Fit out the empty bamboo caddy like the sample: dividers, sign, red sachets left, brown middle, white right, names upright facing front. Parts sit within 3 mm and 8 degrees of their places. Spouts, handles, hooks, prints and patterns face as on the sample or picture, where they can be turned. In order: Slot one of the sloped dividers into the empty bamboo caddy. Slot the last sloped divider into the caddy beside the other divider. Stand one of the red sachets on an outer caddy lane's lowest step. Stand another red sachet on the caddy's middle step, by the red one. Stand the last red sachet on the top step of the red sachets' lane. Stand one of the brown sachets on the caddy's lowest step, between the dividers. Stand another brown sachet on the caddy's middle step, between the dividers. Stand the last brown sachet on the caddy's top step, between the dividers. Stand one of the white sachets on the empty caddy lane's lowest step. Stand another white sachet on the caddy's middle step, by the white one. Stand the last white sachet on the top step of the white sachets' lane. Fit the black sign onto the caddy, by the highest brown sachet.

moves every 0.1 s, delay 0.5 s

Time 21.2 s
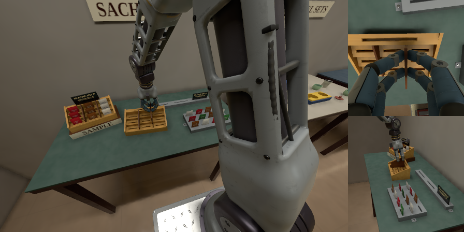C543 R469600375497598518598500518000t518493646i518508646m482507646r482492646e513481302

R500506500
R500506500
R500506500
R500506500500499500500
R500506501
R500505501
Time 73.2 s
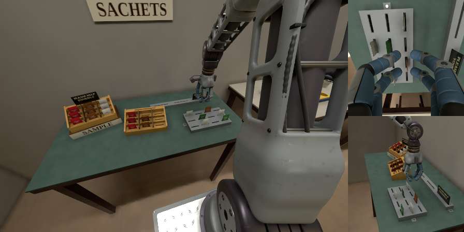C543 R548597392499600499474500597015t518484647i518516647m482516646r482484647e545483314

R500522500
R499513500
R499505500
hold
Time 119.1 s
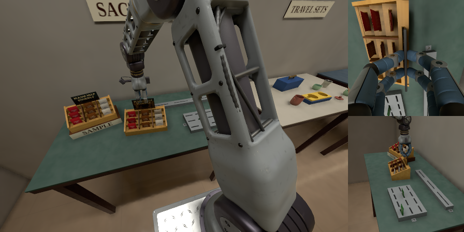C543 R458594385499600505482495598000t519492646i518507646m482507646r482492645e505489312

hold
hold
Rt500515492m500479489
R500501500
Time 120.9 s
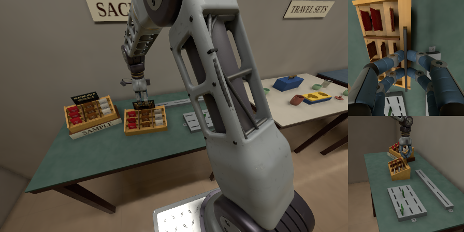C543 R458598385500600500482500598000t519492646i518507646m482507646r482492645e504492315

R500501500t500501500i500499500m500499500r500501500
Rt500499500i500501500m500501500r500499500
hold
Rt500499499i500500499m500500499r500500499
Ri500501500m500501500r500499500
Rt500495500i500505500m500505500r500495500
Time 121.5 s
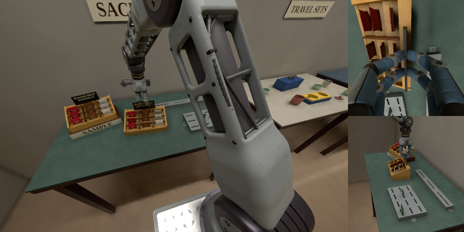C543 R458599385500600500482500598002t519491646i518509647m482508647r482490646e504492315

R500498500t500491500i500511500m500511500r500490500
R500488500t500489501i500512500m500512500r500488501
R500475499t500489500i500512500m500512500r500488500
R503461496t500489500i500512500m500512500r500488500
R507456490499500499500t500492500i500509500m500509500
R511461484
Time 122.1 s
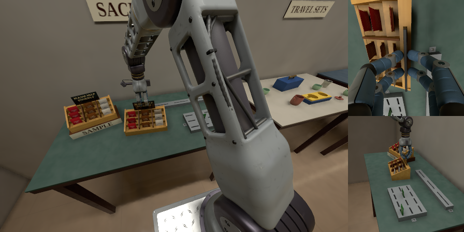C543 R458599385500600500482500598013t519485646i518514646m482513646r482485646e504492315

R513474480
R511485483
R507492490
hold
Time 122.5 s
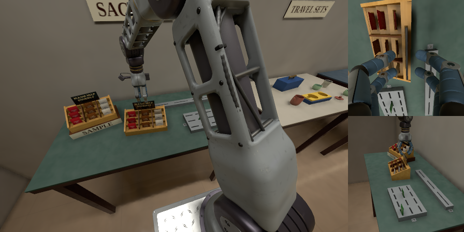C543 R459585384500600500482500598041t519471646i518528646m482528646r482471646e507487310

R501499499
hold
hold
hold
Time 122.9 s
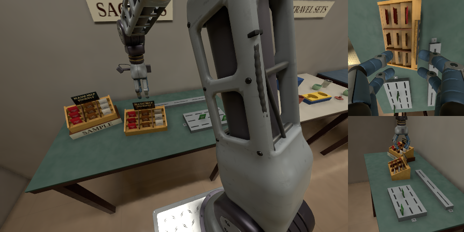C543 R463578377501600500482500598044t519470646i518530646m482530646r482469646e512482303

hold
hold
hold
hold
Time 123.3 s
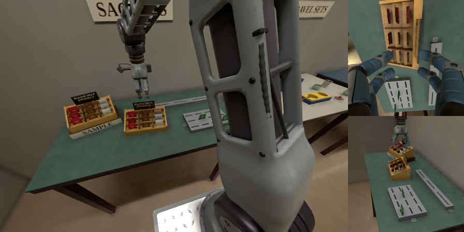C543 R463577377501600500482501598044t519470646i518530646m482530646r482469646e512482303

hold
hold
hold
hold
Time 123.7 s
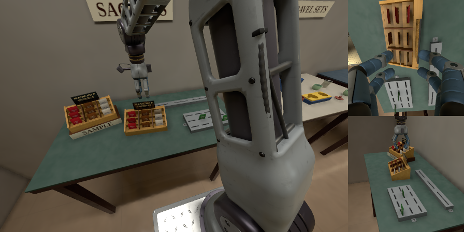C543 R463577377501600500482501598044t519470646i518530646m482530646r482469646e512482303

done
